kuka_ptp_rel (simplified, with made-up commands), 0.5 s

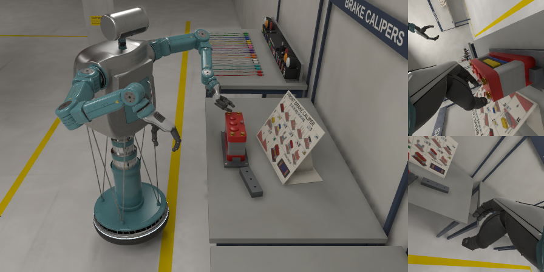R joints 93 62 -60 86 78 -79 11, 578 -393 318, 0 0 -100, 98 17 0, 59, tips 15 10 125, 24 84 125, 6 84 125. L joints 107 67 -126 124 -12 -26 29, 545 238 179, 87 16 -47, -18 98 0, 21, tips 16 -21 124, 15 -71 125, 7 -43 69. Torso joints 299. Base. Camera 1257 -1326 1074, -41 74 -53, 87 49 1

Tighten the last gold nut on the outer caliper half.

R: PTP_REL {A1 0.00, A2 0.04, A3 0.02, A4 0.05, A5 0.01, A6 -0.01, A7 0.01}
R: GRIP(58.7)
L: PTP_REL {A1 5.42, A2 8.20, A3 0.92, A4 -4.33, A5 20.47, A6 7.58, A7 -17.18}
L: GRIP(18.5)
L: SET_thumb({thumb_x -0.6, thumb_y -1.0, thumb_z -0.5})
L: SET_middle({middle_x -1.0, middle_y -0.2, middle_z 2.8})
